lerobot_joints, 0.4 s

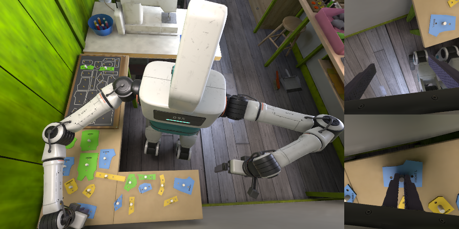R joints 77 47 -81 68 -98 87 -149, 558 -367 24, 0 0 -100, -18 -98 0, 12. L joints 142 70 -122 134 -66 93 -121, 300 280 200, 0 0 -100, 0 -100 0, 128. Torso joints 304. Base. Camera 405 -44 958, -41 2 -91, -13 99 9
{"right_j1.pos": 77.5, "right_j2.pos": 46.8, "right_j3.pos": -80.8, "right_j4.pos": 68.0, "right_j5.pos": -98.0, "right_j6.pos": 87.0, "right_j7.pos": -149.1, "right_grip.pos": 10, "left_j1.pos": 142.5, "left_j2.pos": 70.5, "left_j3.pos": -121.6, "left_j4.pos": 133.8, "left_j5.pos": -65.6, "left_j6.pos": 92.6, "left_j7.pos": -120.8, "left_grip.pos": 100, "t1.pos": 303.9, "forward.pos": 0.0, "left.pos": 0.0, "turn_left.pos": 0.0}

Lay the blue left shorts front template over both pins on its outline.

{"right_j1.pos": 80.2, "right_j2.pos": 51.0, "right_j3.pos": -79.5, "right_j4.pos": 75.2, "right_j5.pos": -96.8, "right_j6.pos": 91.4, "right_j7.pos": -145.3, "right_grip.pos": 7, "left_j1.pos": 142.5, "left_j2.pos": 70.4, "left_j3.pos": -121.5, "left_j4.pos": 133.9, "left_j5.pos": -65.6, "left_j6.pos": 92.6, "left_j7.pos": -120.8, "left_grip.pos": 100, "t1.pos": 303.9, "forward.pos": 0.0, "left.pos": 0.0, "turn_left.pos": 0.0}
